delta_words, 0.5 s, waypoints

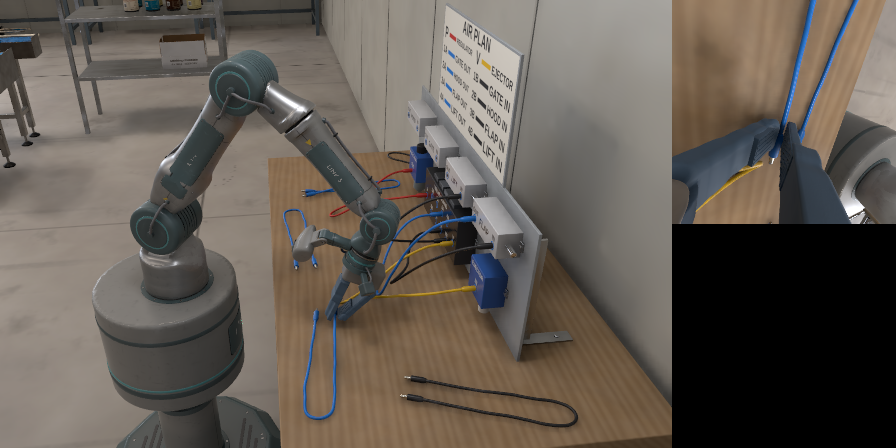R -15 836 1060, -39 92 0, -92 -39 1, 8. Base. Camera 1663, -1 50 87, 100 1 0

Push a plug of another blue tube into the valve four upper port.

R up 14 tipaway 0 close 2 B500500500
